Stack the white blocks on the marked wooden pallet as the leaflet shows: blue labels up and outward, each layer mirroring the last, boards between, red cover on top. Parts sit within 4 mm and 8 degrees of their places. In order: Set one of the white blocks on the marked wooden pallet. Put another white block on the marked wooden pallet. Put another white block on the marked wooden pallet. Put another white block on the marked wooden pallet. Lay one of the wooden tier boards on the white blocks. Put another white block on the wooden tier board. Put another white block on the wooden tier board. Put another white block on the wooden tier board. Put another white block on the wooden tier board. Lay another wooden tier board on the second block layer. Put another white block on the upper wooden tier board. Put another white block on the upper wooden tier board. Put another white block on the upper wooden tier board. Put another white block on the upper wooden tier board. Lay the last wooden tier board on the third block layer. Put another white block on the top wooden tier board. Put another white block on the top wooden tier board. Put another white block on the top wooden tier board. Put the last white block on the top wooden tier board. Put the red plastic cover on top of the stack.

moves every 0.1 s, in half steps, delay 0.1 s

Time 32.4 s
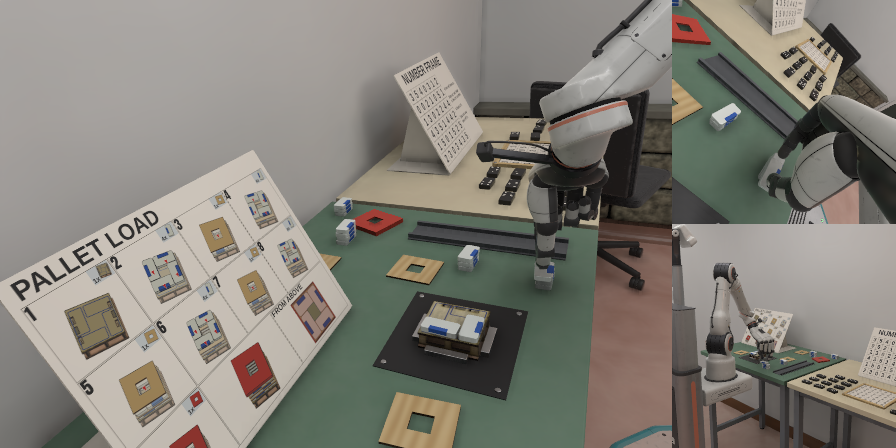C525 R570604431501600500513500599011t522542675i523587676m509561594r486558584l470558575e649475410

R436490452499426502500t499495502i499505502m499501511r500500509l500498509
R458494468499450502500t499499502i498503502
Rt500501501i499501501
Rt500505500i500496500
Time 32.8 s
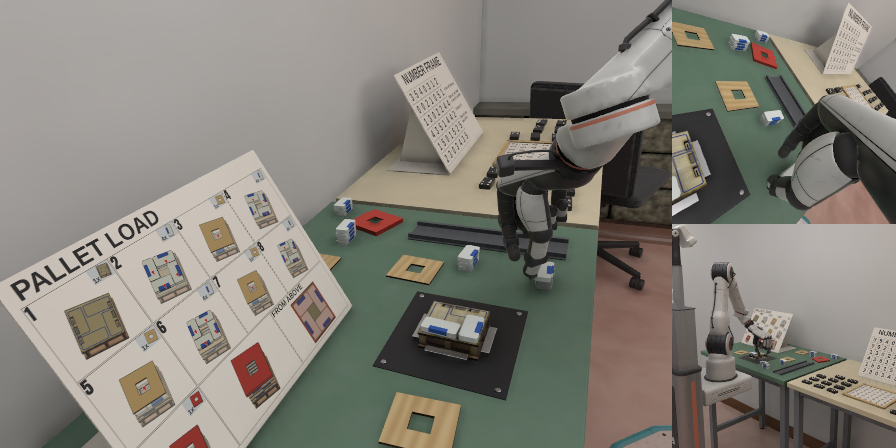C525 R563603426501600500484500599014t521541677i522591678m509561604r486557593l469555584e652475409

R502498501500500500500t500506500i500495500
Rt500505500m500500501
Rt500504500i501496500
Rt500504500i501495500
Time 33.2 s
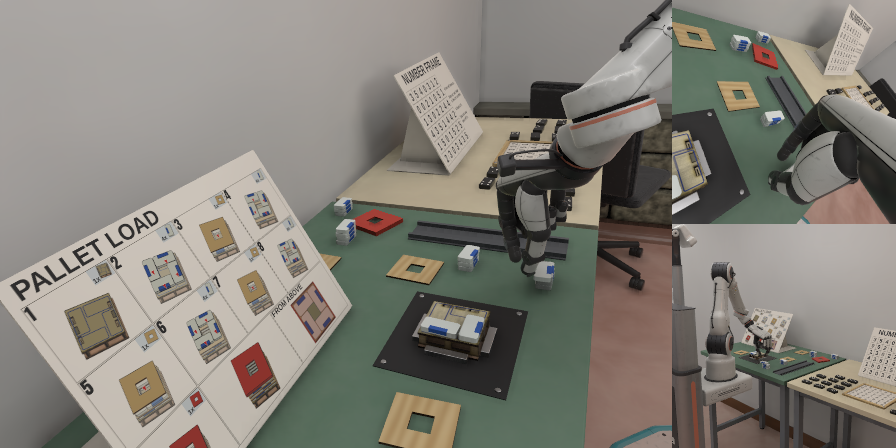C525 R563603425501600501484500599005t522547677i522586678m509562605r486558593l469555585e652475409

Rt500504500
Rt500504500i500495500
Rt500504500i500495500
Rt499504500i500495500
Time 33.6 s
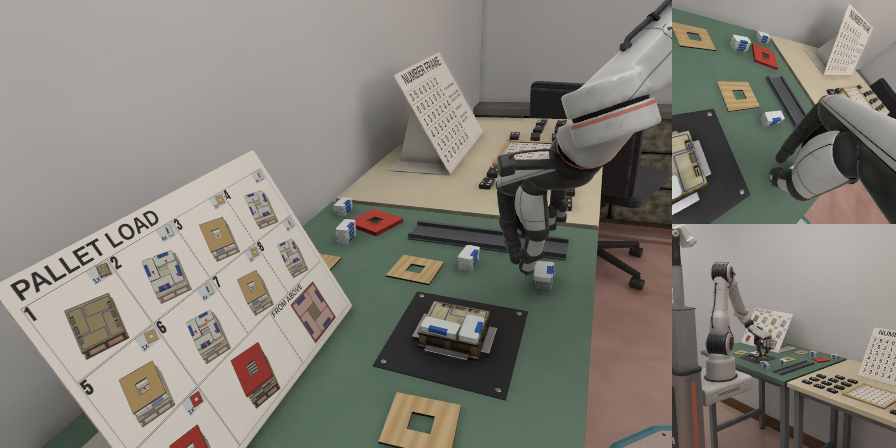C525 R563603425501600500484500599000t522552677i523580678m509562606r486558593l469555585e652475409

Rt499504500i500495500
R501498504500502500500t499497500i499505500
R495496513500508500500t500490500i498512500
R490496528500518500500t500484500i498518500
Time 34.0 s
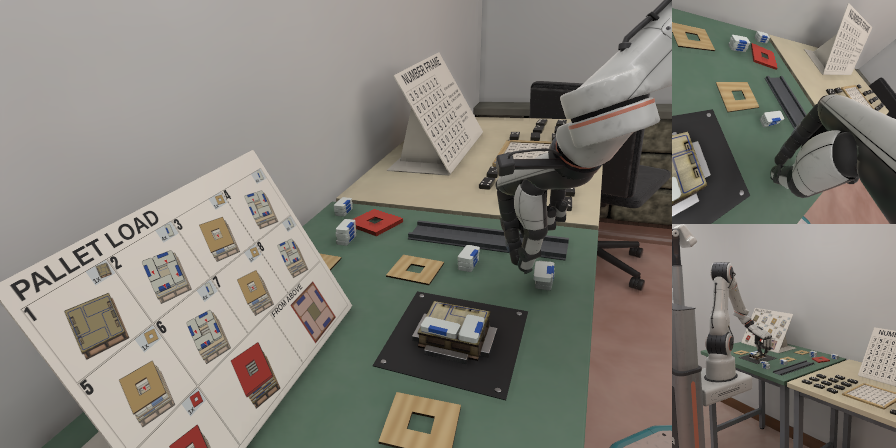C525 R562603427501600500486500599000t521551677i523581678m509562606r486558593l469555585e651475409

R480494550499534502500t501482500i499519500
R469496570499546502500t500482500i499519500
R462502586500556500500t500482500i499518500
R462510591500558500500t500485500i500515500
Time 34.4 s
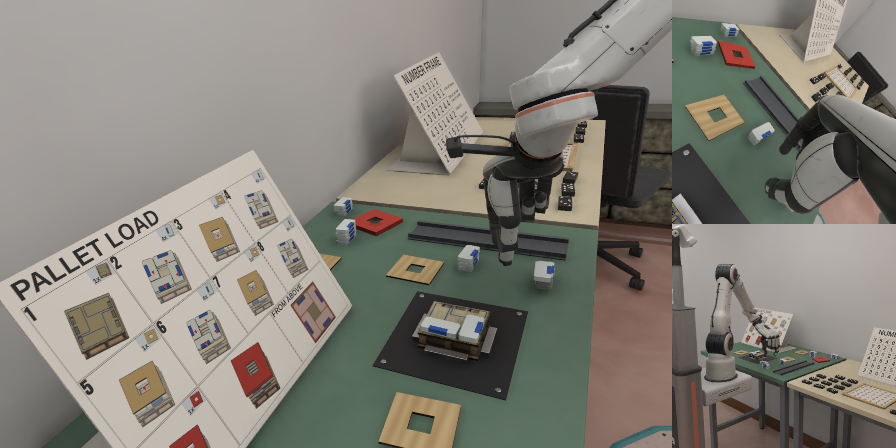C525 R556602441500600499519501598033t521529677i521605678m509562606r486558593l469555585e639479412

R469518578502552501500
R475520559502540501500
R486516535502524501500
R493512519502512501500
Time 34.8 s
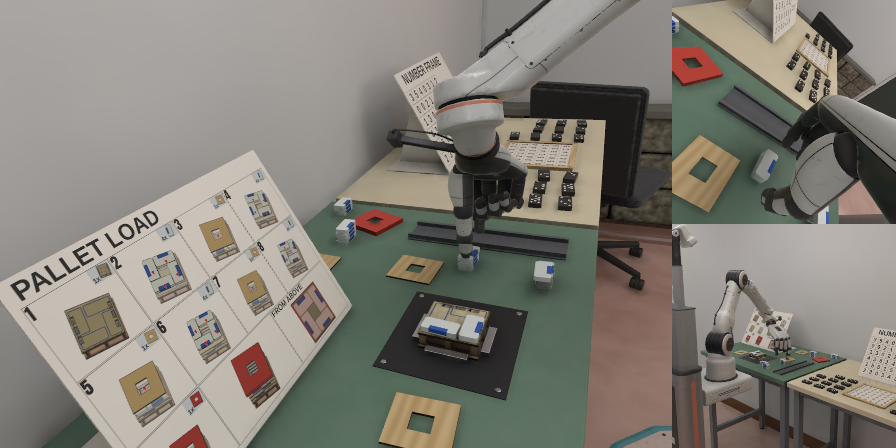C525 R549607454501600499549500587047t522519677i522614678m509562606r486558593l469555585e624486417

R500506506
hold
hold
R502500501t500503500
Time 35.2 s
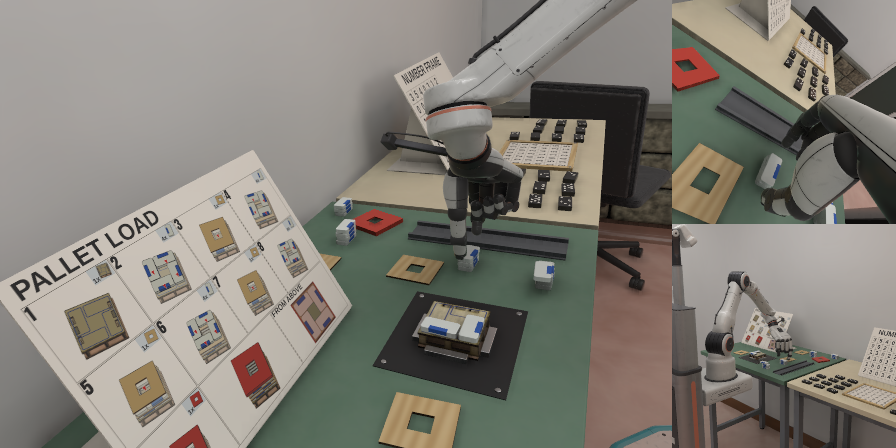C525 R549608455500600500550500586047t521519677i522614678m509562606r486558593l469555585e623487417

R502506501499502502500t500507500i500495500
R504512501
R504514501502502501500t500505500i500495500
R502512501502502501500t500504500i500495500
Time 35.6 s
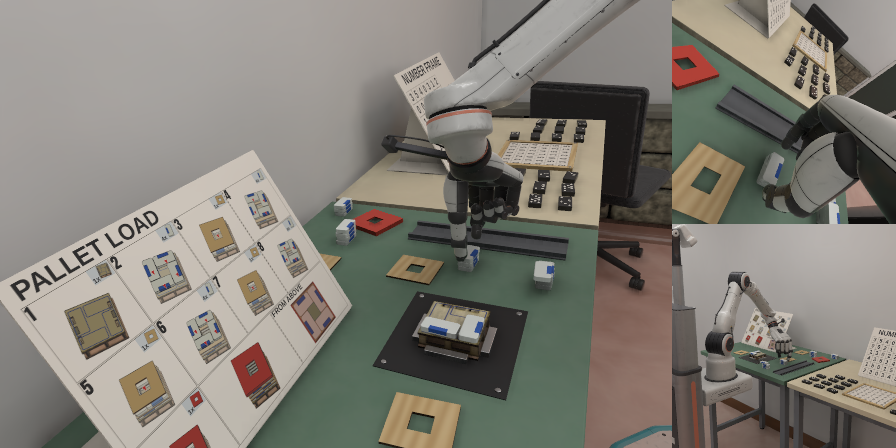C525 R549610455500600500552500586038t522526677i522609678m509562606r486558593l469555585e622488417

R503510499t500504500i500494500
R503510499t500504500i500494500
R502508501t500504500i500494500
R502506501t500505500i500494500
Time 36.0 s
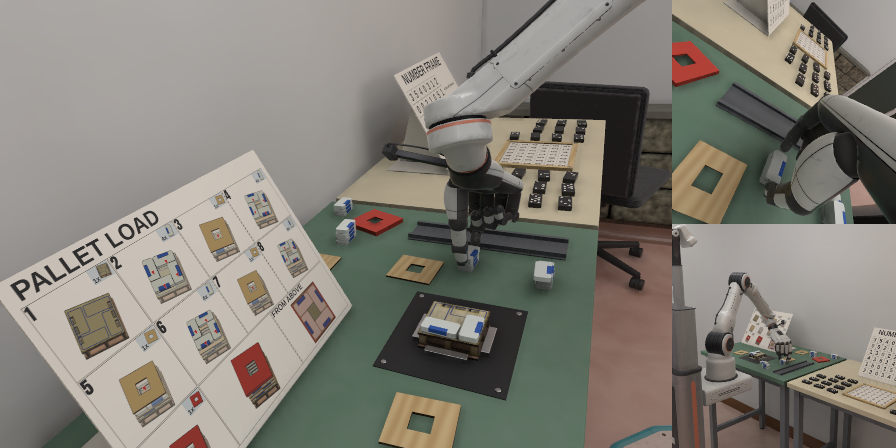C525 R549613455500600500552500585030t521531677i522602678m509562606r486558593l469555585e621489417

Rt500505500i499494500
Rt500501499i499498499
Rt500504499i500494499m500500498r500500499l501500498
Rt501508498i501490498m500499495r500500496l501501496
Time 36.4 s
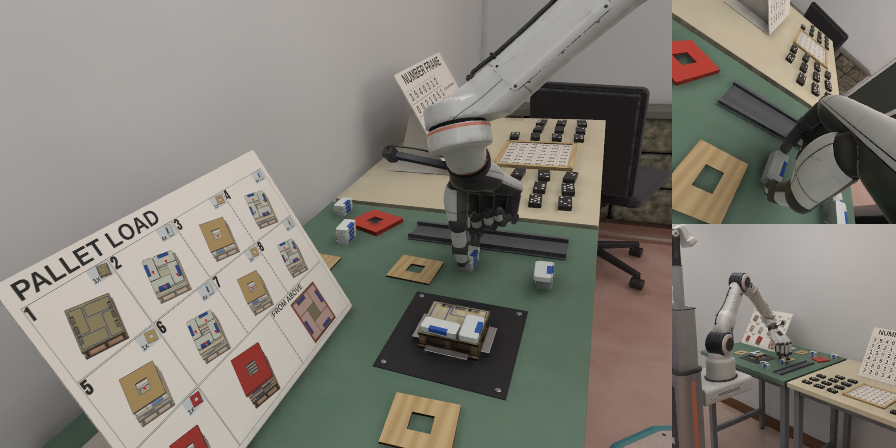C525 R549613455500600500552500585029t521531676i521601678m509562605r486558593l470555585e621489417

Rt501510498i501490498
R502496501t501511498i501490498m500500495r500500496l501501496
R502486501m500500495r500500496l501501496
R503476499500498500500r500500496
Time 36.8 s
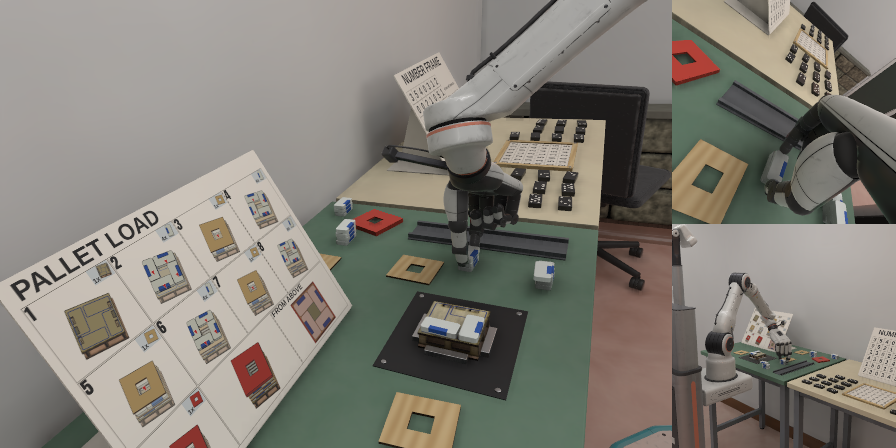C525 R549611455500600500552500586027t521532676i522599678m509561598r486558587l470557579e621488417

R500470487500486500500m500500496r500501496l500501497
R495472471500470500500m500500496r500501496l500501497
R490476450500450500500
R486480431500430500500m500500496r499501496l500501497
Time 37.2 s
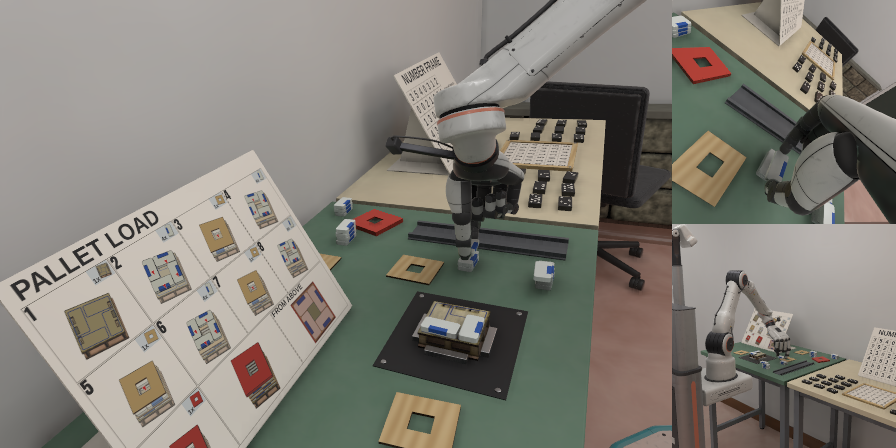C525 R548607448500600500531500595027t521532676i521599678m509561594r486558583l470558575e628484414

R484484418502418501500
R482486413501414503500t500511498m500501497r499501497l500501498
R480490411499410502500
R482492413497410501500m500502499r500502499
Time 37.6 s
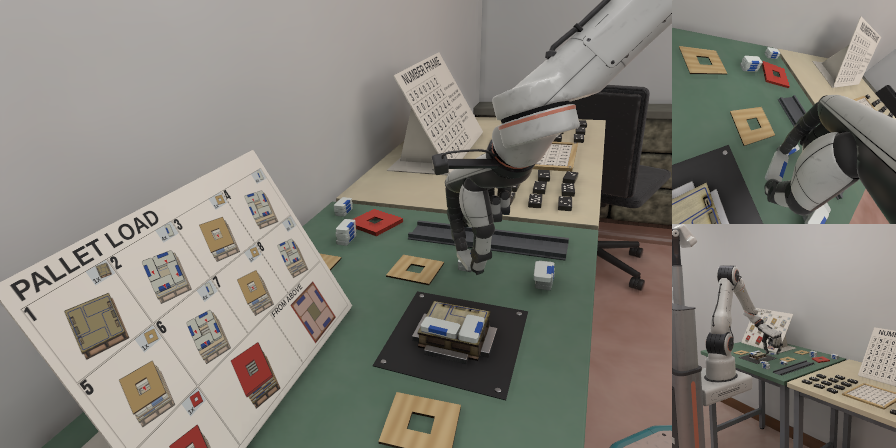C525 R543604430500600501467499594027t521532676i521599678m509562590r486559580l469559573e641478410

R483494416497412501500
R483494422497420501500
R487498434497432503500
R490502450497446503500
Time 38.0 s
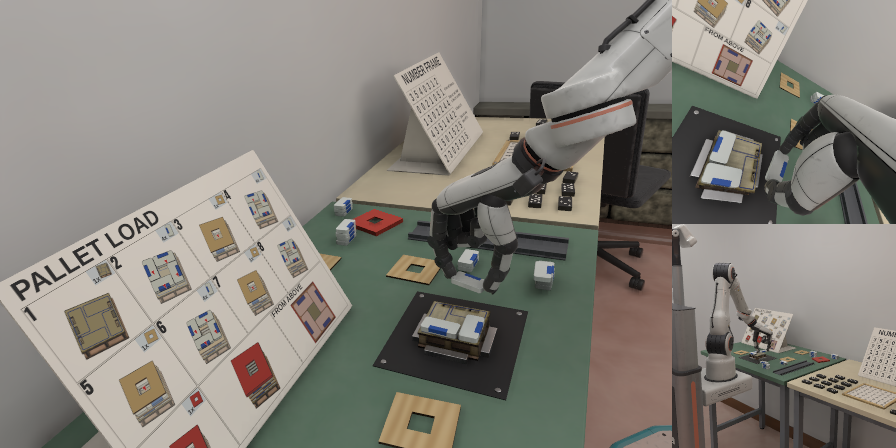C525 R539604411500600502416499554028t521532676i521599678m509563590r486561580l469559573e649475410

R494504468497466503500
R496506482497482501500
R500504494497492501500
hold
